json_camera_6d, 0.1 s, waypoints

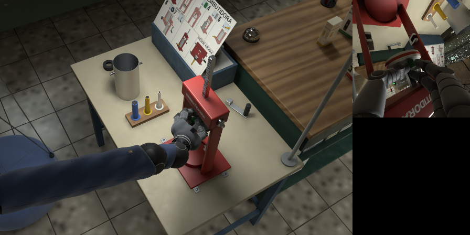R 65 7 1318, 25 -39 89, -73 -68 -9, 2, tips 0 -14 176, 15 16 178, -15 6 175. Base. Camera 1387, 5 -58 -81
{"arm": {"position": [0.065, 0.007, 1.318], "rotation": [-0.641, 0.620, 0.453, -0.726, -0.682, -0.093], "gripper": 0.002, "thumb": [0.000, -0.014, 0.176], "index": [0.015, 0.016, 0.178], "middle": [-0.015, 0.006, 0.175]}, "base": [0.000, 0.000, 0.000]}

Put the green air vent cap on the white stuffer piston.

{"arm": {"position": [0.065, 0.006, 1.318], "rotation": [-0.637, 0.622, 0.456, -0.728, -0.679, -0.091], "gripper": 0.009, "thumb": [0.000, -0.017, 0.176], "index": [0.015, 0.018, 0.178], "middle": [-0.015, 0.011, 0.175]}, "base": [0.000, 0.000, 0.000]}
